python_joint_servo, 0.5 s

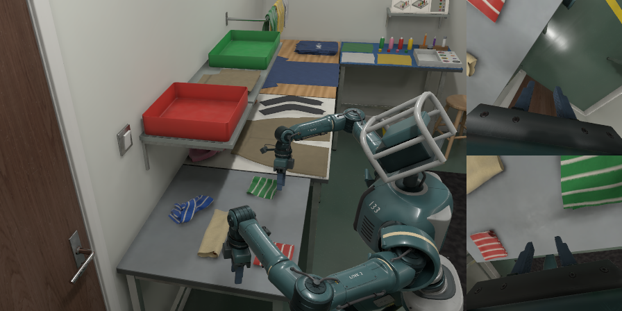R joints 113 65 -112 103 -70 80 39, 443 -296 111, 0 23 -97, -8 -97 -23, 42. L joints 103 47 -94 96 -85 93 -105, 497 236 141, 7 4 -100, -44 90 1, 39. Torso joints 296. Base. Camera 261 1128 1095, 22 -83 -51, -97 -24 -3
right.servo_j([1.978, 1.137, -1.948, 1.793, -1.215, 1.397, 0.678])
right.gripper.move(0.042)
left.servo_j([1.800, 0.814, -1.645, 1.672, -1.488, 1.631, -1.838])
left.gripper.move(0.039)
torso.move(0.296)
base.move(0.000, 0.000, 0.000)

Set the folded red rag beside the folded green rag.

right.servo_j([1.962, 0.942, -1.934, 1.877, -1.257, 1.340, 0.918])
